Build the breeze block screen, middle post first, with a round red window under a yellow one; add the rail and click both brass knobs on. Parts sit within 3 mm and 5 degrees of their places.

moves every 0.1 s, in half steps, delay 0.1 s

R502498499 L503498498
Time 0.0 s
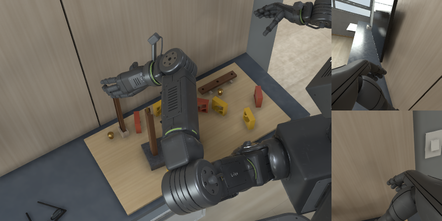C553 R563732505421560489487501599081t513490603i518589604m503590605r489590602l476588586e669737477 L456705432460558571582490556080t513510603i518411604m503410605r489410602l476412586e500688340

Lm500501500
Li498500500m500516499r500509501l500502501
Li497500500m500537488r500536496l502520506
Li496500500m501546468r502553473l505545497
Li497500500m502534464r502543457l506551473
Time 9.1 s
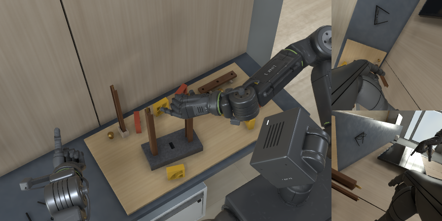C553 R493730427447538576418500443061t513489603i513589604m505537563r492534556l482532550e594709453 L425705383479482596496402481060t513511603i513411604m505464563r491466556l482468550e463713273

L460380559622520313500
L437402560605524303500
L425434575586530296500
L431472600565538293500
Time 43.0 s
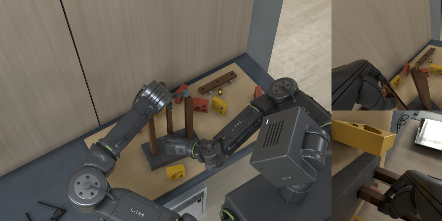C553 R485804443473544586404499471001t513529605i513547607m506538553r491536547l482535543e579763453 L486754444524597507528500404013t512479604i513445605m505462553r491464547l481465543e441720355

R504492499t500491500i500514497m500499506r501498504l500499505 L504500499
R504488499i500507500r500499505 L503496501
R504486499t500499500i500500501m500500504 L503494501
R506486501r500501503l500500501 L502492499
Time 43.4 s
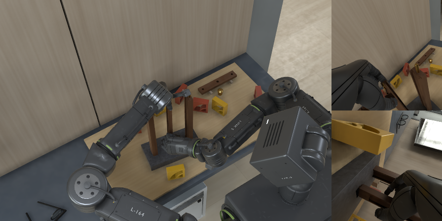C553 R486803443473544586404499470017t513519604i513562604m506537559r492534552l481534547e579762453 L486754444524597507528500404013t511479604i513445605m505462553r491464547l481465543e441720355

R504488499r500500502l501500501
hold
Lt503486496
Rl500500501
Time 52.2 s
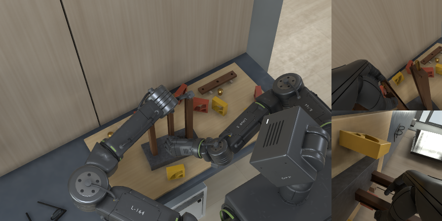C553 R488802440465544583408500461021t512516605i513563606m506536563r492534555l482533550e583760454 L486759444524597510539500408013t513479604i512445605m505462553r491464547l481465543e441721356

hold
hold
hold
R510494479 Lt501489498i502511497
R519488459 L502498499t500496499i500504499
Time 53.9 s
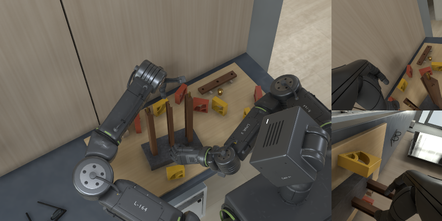C553 R492799430465544583408500461021t512516605i513563606m506536563r492534555l482533550e581761454 L482744449513599501513499401022t512485604i512437606m505464560r491466553l482467547e444715360

L480468525500544522500r500500501l501500501
L481474522503544522500l501500501
L480482520504544521500l500500501
L480490518505544523500l500500501e510504520
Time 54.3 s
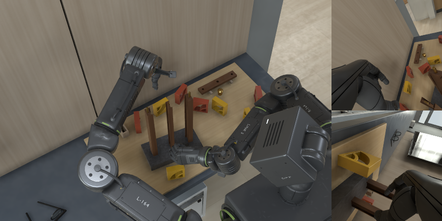C553 R492799430465544583408500461021t512516605i513563606m506536563r492534555l482533550e581761454 L478738454500600498483498401022t512485604i512436606m505464562r491466555l482467548e447715365

L480500518508544523500l500500501e507506514
L481510515508544523500e503512512
L480522513511544524500l501500501e496520505
L480530510513544523500e491526501
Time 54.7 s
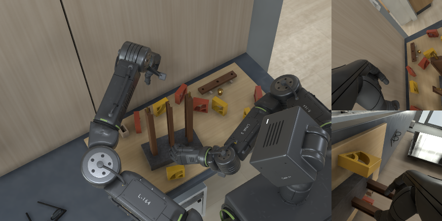C553 R492799430465544583408500461021t512516605i513563606m506536563r492534555l482533550e581761454 L473737457487599503459498409022t512485604i512436606m505464562r491466555l482467549e448716367

L479542509516542521500
L480550506519542521500
L479562504519540521500
L478570503520540520500
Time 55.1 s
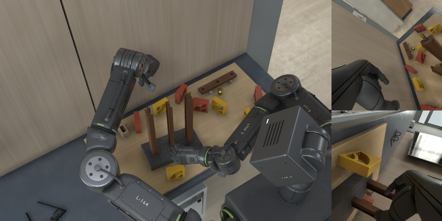C553 R492799430465544583408500461021t512516605i513563606m506536563r492534555l482533550e581761454 L470743459477596514440498420022t512485604i512436606m505464562r491466555l482467550e446721367

L477578501522540519500
L478584500524540518500
L478588500525540517500e480560473
L478590500527540516500
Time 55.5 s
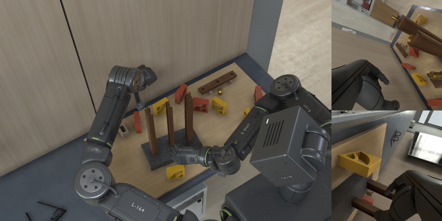C553 R492799430465544583408500461021t512516605i513563606m506536563r492534555l482533550e581761454 L465756461472590534421498438022t512485604i512436606m505464562r491466555l482467550e442731363

L478590500526540514500
L476590499528540513500
L474590500528540510500
L474590500530540509500
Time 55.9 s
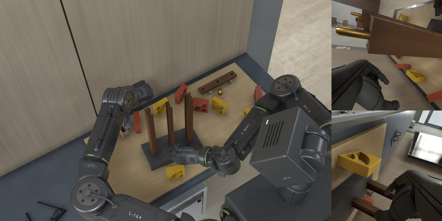C553 R492799430465544583408500461021t512516605i513563606m506536563r492534555l482533550e581761454 L461771461475581553409499458022t512485604i512436606m505464562r491466555l482467550e439742358

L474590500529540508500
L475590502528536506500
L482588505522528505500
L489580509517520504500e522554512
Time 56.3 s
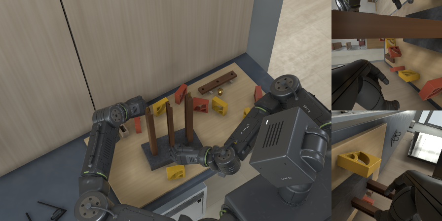C553 R492799430465544583408500461021t512516605i513563606m506536563r492534555l482533550e581761454 L457784462484571569403500477022t512485604i512436606m505464562r491466555l482467550e440756355

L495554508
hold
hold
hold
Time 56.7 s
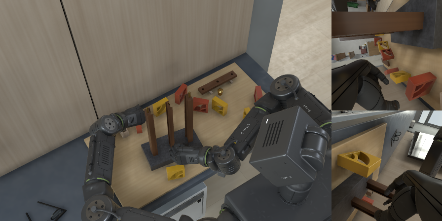C553 R492799430465544583408500461021t512516605i513563606m506536563r492534555l482533550e581761454 L455797464491564576401500489022t512485604i512436606m505464562r491466555l482467550e442763356

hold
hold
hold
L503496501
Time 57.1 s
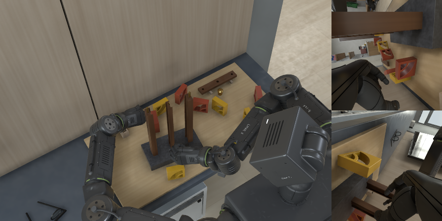C553 R492799430465544583408500461021t512516605i513563606m506536563r492534555l482533550e581761454 L455797464491564576401500488022t512485604i512436606m505464562r491466555l482467550e442763356

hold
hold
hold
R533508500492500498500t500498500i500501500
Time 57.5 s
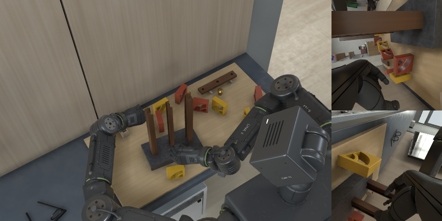C553 R492799430465544583408500461021t512516605i513563606m506536563r492534555l482533550e581761454 L455797464491564576401500488022t512485604i512436606m505464562r491466555l482467550e442762357

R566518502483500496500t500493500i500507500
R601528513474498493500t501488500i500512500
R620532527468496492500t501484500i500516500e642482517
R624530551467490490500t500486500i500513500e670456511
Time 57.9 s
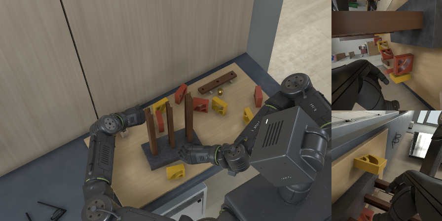C553 R503802431465553578408498460034t513507605i513572606m506536563r492534555l482533550e590761455 L455797464491564576401500488022t512485604i512436606m505464562r491466555l482467550e442762357

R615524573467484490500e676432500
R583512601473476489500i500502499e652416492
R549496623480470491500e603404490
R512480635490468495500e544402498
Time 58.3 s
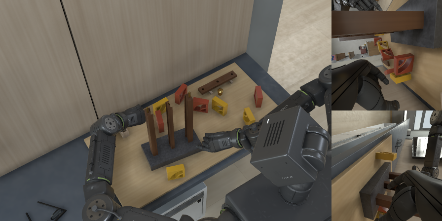C553 R520807443462567564413497451051t512496605i513582606m506536563r492534555l482533550e617752456 L456797464491564576401500488022t512485604i512436606m505464562r491466555l482467550e442762357

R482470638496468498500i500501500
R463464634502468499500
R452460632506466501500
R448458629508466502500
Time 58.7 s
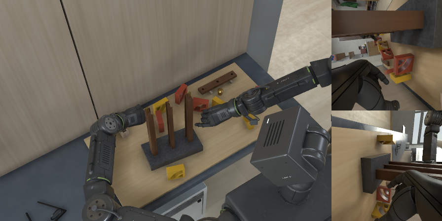C553 R517803466452569554424497436051t512496605i513583605m506536563r492534555l482533550e620736457 L455797464491564576401500488022t512485604i512436606m505464562r491466555l482467550e442762357

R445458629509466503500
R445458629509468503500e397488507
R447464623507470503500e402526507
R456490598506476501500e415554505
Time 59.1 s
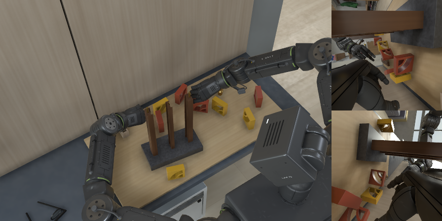C553 R508797485441566547436498423051t512496605i513583605m506536563r492534555l482533550e605727458 L455797464491564576401500488022t512485604i512436606m505464562r491466555l482467550e442762357

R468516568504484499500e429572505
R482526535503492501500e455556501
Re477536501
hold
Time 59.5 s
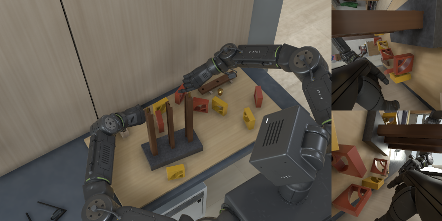C553 R501798499436565541446500416051t512496605i513583605m506536563r492534555l482533550e593735459 L455797464491564576401500488022t512485604i512436606m505464562r491466555l482467550e442762357

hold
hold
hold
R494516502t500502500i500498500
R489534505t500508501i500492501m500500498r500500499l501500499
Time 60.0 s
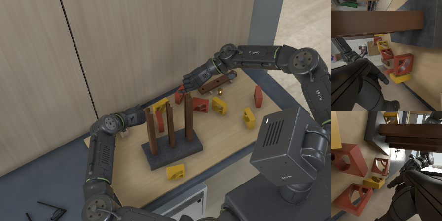C553 R501798499436564541446500416051t512496605i513583605m506536563r492534555l482533550e592737459 L455797464491564576401500488022t512485604i512436606m505464562r491466555l482467550e442762357

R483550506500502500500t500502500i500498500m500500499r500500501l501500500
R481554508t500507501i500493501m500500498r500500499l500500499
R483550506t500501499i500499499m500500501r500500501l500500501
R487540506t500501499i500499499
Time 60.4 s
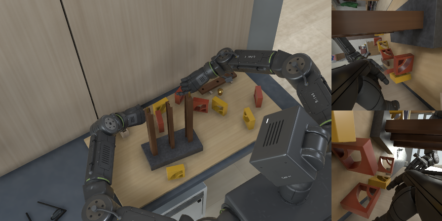C553 R499804501436565541446500416044t513500605i513578606m506536562r492534555l482533550e587743458 L455797464491564576401500488022t512485604i512436606m505464562r491466555l482467550e442762357

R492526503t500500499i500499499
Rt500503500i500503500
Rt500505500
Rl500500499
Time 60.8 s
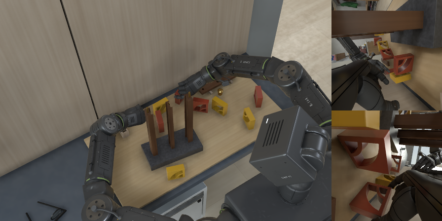C553 R496810502436565542445500416041t513503604i513575605m506536562r492534556l482533551e583748457 L455797464491564576401500488022t512485604i512436606m505464562r491466555l482467550e442762356

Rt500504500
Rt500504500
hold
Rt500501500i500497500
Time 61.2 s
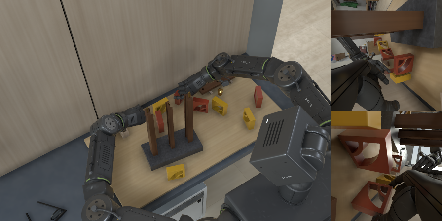C553 R496811502436565542445500416037t513508605i513579605m506536562r492534556l482533550e583748457 L455797464491564576401500488022t512485604i512436606m505464562r491466555l482467550e442762356

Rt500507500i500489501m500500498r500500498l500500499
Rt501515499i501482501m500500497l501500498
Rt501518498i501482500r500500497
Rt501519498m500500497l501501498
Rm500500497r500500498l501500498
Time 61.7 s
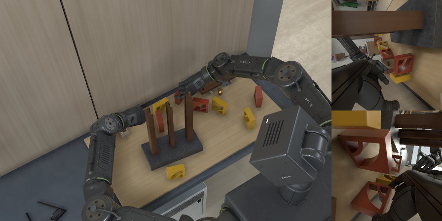C553 R496811502436565542445500416035t513508605i513576606m506536560r492534553l482533548e583748457 L455797464491564576401500488022t512485604i512436606m505464562r491466555l482467550e442762357

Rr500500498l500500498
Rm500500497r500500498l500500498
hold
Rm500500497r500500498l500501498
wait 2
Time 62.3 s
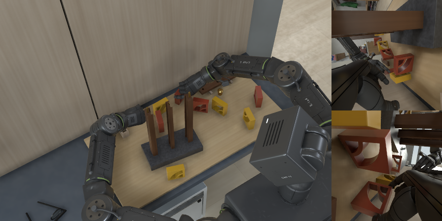C553 R496811502436565542445500416035t512508605i513576606m506536554r492534550l482534544e583748457 L455797464491564576401500488022t512485604i512436606m505464562r491466555l482467550e442762357

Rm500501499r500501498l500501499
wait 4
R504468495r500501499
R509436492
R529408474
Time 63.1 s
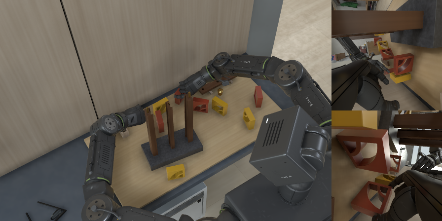C553 R497809502436565542445500416036t513508605i513576606m506537553r492535547l482535543e583748457 L455797464491564576401500488022t512485604i512436606m505464562r491466555l482467550e442762356

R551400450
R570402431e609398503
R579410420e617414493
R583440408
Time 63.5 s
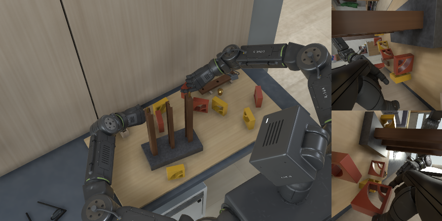C553 R505793494436564543445500417036t513508605i513576606m506537553r492535547l482535543e597733459 L455797464491564576401500489022t512485604i512436606m505464562r491466555l482467550e442762356

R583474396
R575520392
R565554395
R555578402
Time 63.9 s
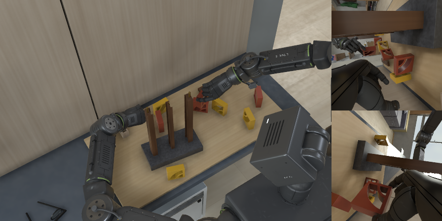C553 R518789478436564543445500417036t513508605i513576606m506537553r492535547l482535543e617724456 L455797464491564576401500489022t512485604i512436606m505464562r491466555l482467550e442762357

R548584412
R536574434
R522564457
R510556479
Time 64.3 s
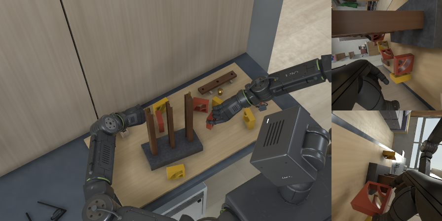C553 R525803465436564542445500417036t513508605i513576606m506537553r492535547l482535543e626732455 L455797464491564576401500488022t512485604i512436606m505464562r491466555l482467550e442762357

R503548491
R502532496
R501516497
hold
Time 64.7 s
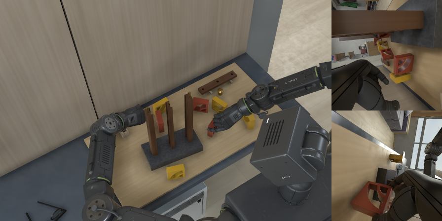C553 R526810463436564542445500416036t513508605i513576606m506537553r492535547l482535543e626739455 L455797464491564576401500488022t512485604i512436606m505464562r491466555l482467550e442762357

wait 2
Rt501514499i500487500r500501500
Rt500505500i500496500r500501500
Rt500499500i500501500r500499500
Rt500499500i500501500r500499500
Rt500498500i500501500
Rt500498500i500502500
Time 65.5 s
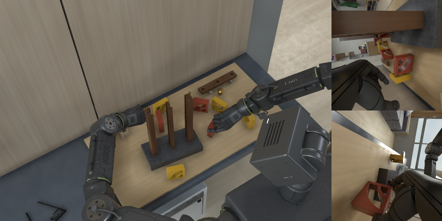C553 R526811463436565542445500416039t512506605i512578606m506537553r492535547l482535543e626740455 L455797464491564576401500488022t512485604i512436606m505464562r491466555l482467550e442762357

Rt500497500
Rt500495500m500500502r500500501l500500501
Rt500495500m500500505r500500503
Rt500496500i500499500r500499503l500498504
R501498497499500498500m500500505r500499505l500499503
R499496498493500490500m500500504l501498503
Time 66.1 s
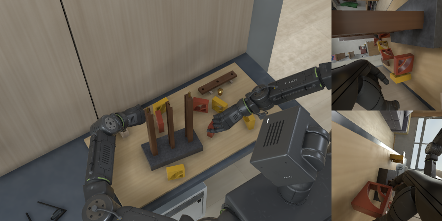C553 R526811463436565542445500416046t512500605i512579606m506537558r492534550l482533546e626740455 L455797464491564576401500488022t512485604i512436606m505464562r491466555l482467550e442762357

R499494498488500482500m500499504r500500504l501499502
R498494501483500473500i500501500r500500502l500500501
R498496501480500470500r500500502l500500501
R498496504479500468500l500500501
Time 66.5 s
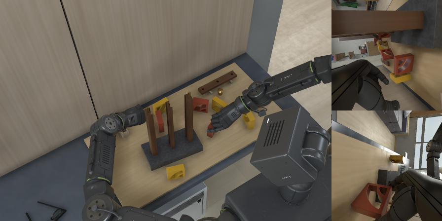C553 R526810463443574537445499416046t512500605i512579606m506536562r492534554l482533548e621733456 L455797464491564576401500488022t512485604i512436606m505464562r491466555l482467550e442762357

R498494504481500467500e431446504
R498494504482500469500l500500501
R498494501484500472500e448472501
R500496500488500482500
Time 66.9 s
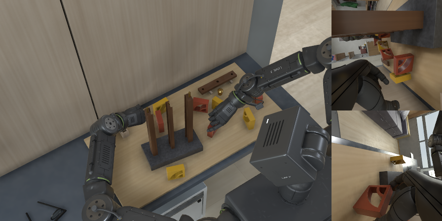C553 R526810463458586527445500416046t512500605i512580606m506536562r492534555l482532549e610724457 L455797464491564576401500488022t512485604i512436606m505464562r491466555l482467550e442762357

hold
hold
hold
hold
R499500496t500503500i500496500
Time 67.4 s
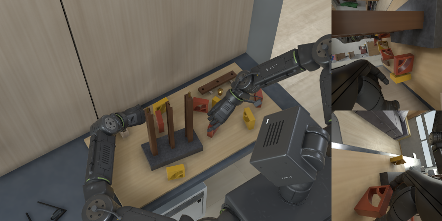C553 R526810464463590524445500416046t512500605i512580606m506536562r492534555l482532550e606722457 L455797464491564576401500488022t512485604i512436606m505464562r491466555l482467550e442762357

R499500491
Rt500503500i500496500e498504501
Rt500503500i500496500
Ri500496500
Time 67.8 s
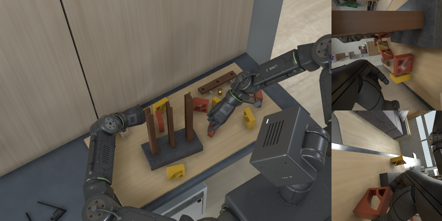C553 R525810463463590524445500416041t512502605i512576606m506536562r492534555l482532550e606722457 L455797464491564576401500488022t512485604i512436606m505464562r491466555l482467550e442762357

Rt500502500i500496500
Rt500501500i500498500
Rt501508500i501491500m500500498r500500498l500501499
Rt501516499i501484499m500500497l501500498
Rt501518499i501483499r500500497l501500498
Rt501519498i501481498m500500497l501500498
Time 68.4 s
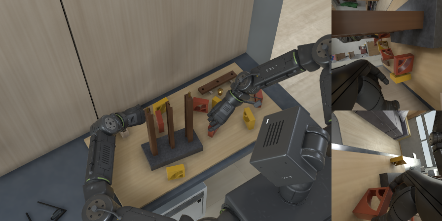C553 R525810463463590524445500416037t513505605i513573605m506536560r492534554l482533548e606722457 L455797464491564576401500488022t512485604i512436606m505464562r491466555l482467550e442762357

Rr499500498l500500498
R501482497m500500497r499500498l500500498e504498499 L505482497496500498500t500499501i500501500
R501452497r500500498l500500498e517480494 L512452492492498495500
R501414497500502500500e530466488 L520416487487496492500t500499500
R502384496500506500500t500518499m500500497r500500498l500501498e540454481 L526388481484494487500
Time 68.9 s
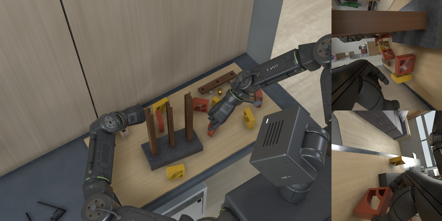C553 R525809463463590524445500416036t513506605i512572605m506536557r491534551l482533546e608721457 L456796464492565576401501488022t512485605i512437606m505464562r491466555l482467550e442761357

R504366495500510500500e549450476 L529370479481494486500
R504358495500514500500e552452473 L529362479480494484500
R504354495500514500500i502481498m500501499r500501499l500501499e549460473 L532362479480494484500
R503354493500514500500e546470475 L532362479479494483500
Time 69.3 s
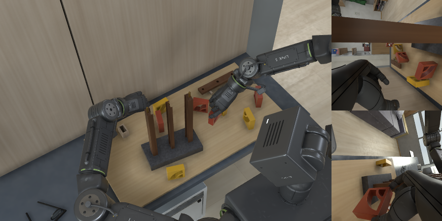C553 R526787462464590526441500419037t513505605i512572605m506536554r492534549l482534544e616712453 L460775461494573568401507484021t513484604i512437606m505464562r491466555l482467550e439750356

R503354493500514500500e541478478 L537364476480492484500
R503354493500514500500e533482481 L541366471484490487500
R504352495500516500500r500501499e522474479 L552382459488488493500
R501354494500516500500e510460475 L568404444495482503500
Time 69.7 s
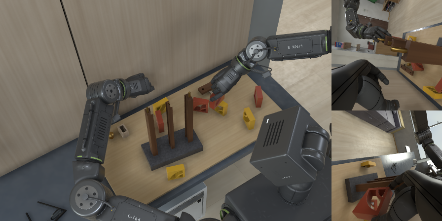C553 R526763462466590529435500424037t513505605i513572605m506537553r492535548l482535543e624707448 L466752457498581559403514478021t513484604i512437606m505464562r491466555l482467550e439738357

R487358487500520500500 L579446434504480517500
R462370475500526500500 L579494431513478527500
R430396462500534500500 L573540436517480534500
R397432452500540500500 L564568441520482537500
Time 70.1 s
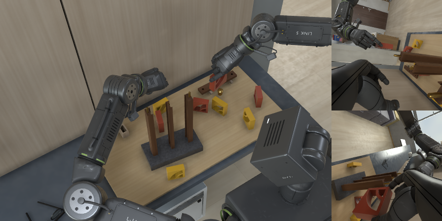C553 R525742461469590532428500431037t513505605i513572605m506537553r492535547l482535543e624699444 L476741449489581558405509469021t513484604i512437606m505464562r491466555l482467550e437729351

R379466445500544500500 L560584446518486538500
R371492445501544502500 L559590447519486540500
R385512448501536502500 L555586452518488538500
R412528460501524504500 L551576457516488535500
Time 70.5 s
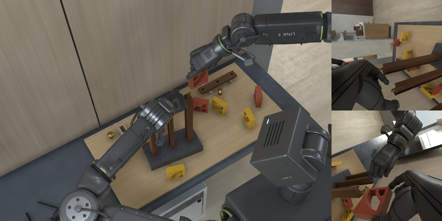C553 R506731452480590538413501452037t513505605i513572605m506537553r492535547l482535543e607684435 L487753439463568564410490458021t513484604i512437606m505464562r491466555l482467550e436729346

R445532471 L538554470512492526500
R474522486 L525530484
hold
R501502497500500500500 L505502497501500502500
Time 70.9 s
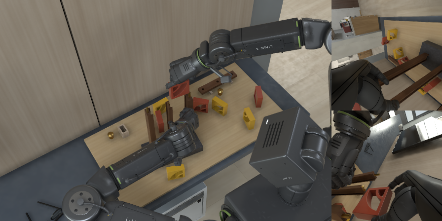C553 R494735447483590540408500461037t513505605i513572605m506537553r492535547l482535543e594678429 L493764433449555566415479452021t513484604i512437606m505464562r491466555l482467550e436733350

hold
R502500499
R502502499 L499498503
R504512499501502502500 L494494516
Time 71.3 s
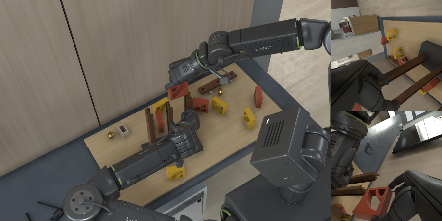C553 R494735447483590540408500461037t513505605i513572605m506537553r492535547l482535543e594678429 L494764433449555566415479452021t513484604i512437606m505464562r491466555l482467550e437734350

R506524498501504502500 L487490532
R505530497 L483486544
R503528498 L483484547e506488517
R501520497 L488486536e509486518
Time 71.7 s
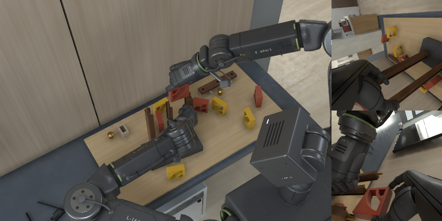C553 R494739447483590541407499463037t513505605i513572605m506537553r492535547l482535543e593678428 L492763437449555566415478452021t513484604i512437606m505464562r491466555l482467550e437733352

R499514498 L495490525
R499512496 L500492512
R499516496
R501524497
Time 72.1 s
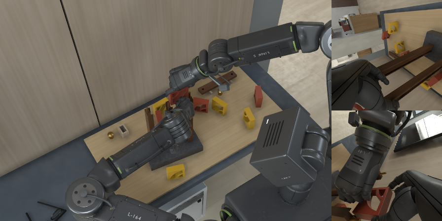C553 R494742447483590541407499463037t513505605i513572605m506537553r492535547l482535543e592678428 L490761442449555566415478452021t513484604i512437606m505464562r491466555l482467550e438731354

R501530497
R503524498
hold
hold
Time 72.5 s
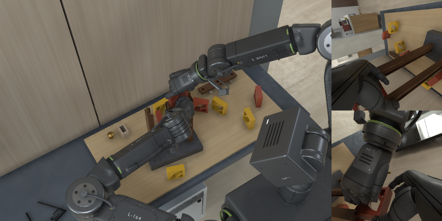C553 R494746447483590541407499463037t512505605i513572605m506537553r492535547l482535543e590678428 L490761443449555566415479452021t513484604i512437606m505464562r491466555l482467550e438731354

hold
Rt501514499i501486499
Rt500505500i500495500
R502498499t500499500i500501500
Rt500499500i500501500 Li500501499
Rt500498500i500502500
